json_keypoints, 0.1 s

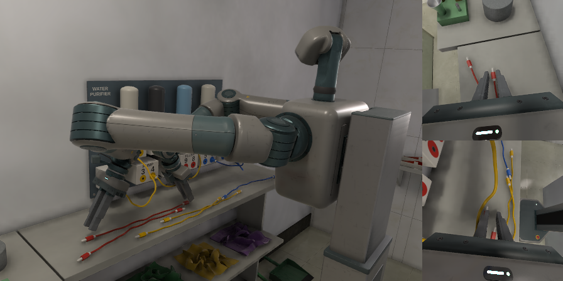R 512 90 43, -2 -50 -87, -100 3 1, 21. L 542 490 53, 2 50 -87, 100 -4 0, 21. Camera -341 969 590, 63 -74 -25, -75 -66 6
{"right": {"points": [515.1, 149.4, 146.7, 532.7, 88.8, 42.6, 491.9, 90.2, 42.9]}, "left": {"points": [539.7, 429.8, 156.6, 562.8, 488.9, 52.8, 521.9, 490.6, 52.7]}}

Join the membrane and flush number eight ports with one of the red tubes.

{"right": {"points": [529.9, 148.8, 147.9, 548.7, 88.6, 43.8, 507.7, 89.6, 43.9]}, "left": {"points": [539.8, 430.2, 153.9, 562.9, 489.2, 50.0, 522.0, 490.6, 49.7]}}
